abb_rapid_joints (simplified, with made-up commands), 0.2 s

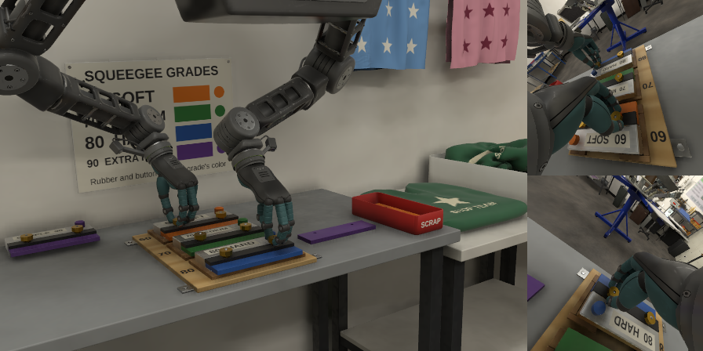R joints 43 20 -114 109 70 -67 -83, 52 -18 902, 0 0 -100, -100 4 0, 17, tips 16 30 124, 24 62 125, 7 63 125, -10 40 60. L joints 49 29 -96 90 90 -72 -104, 288 70 902, 1 1 -100, 95 32 1, 17, tips 15 -31 124, 23 -62 125, 7 -63 125, -10 -43 55. Torso joints 576. Base. Camera -773 578 1236, 80 -56 -21, -58 -82 -3
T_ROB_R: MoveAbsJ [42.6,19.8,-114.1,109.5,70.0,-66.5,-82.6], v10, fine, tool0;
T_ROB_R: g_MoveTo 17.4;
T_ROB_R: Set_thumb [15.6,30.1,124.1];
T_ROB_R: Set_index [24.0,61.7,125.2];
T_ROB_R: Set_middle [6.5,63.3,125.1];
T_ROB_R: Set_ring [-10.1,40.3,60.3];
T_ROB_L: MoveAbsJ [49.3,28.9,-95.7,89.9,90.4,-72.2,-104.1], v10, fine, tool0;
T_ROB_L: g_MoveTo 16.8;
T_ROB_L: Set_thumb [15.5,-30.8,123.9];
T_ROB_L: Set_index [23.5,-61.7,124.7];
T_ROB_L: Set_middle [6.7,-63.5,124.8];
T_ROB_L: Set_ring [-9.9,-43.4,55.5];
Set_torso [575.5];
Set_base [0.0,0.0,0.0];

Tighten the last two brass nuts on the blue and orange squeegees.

T_ROB_R: MoveAbsJ [41.5,22.2,-113.1,110.7,68.2,-63.9,-78.6], v50, fine, tool0;
T_ROB_R: g_MoveTo 2.6;
T_ROB_R: Set_thumb [15.3,36.5,122.6];
T_ROB_R: Set_index [23.1,59.5,124.1];
T_ROB_R: Set_middle [6.5,59.8,123.9];
T_ROB_R: Set_ring [-10.1,41.3,57.3];
T_ROB_L: MoveAbsJ [48.2,30.2,-94.5,90.9,90.5,-69.3,-100.6], v30, fine, tool0;
T_ROB_L: g_MoveTo 2.6;
T_ROB_L: Set_thumb [14.5,-32.8,123.9];
T_ROB_L: Set_index [23.5,-60.7,124.7];
T_ROB_L: Set_middle [6.7,-62.5,124.8];
T_ROB_L: Set_ring [-9.9,-43.5,55.5];
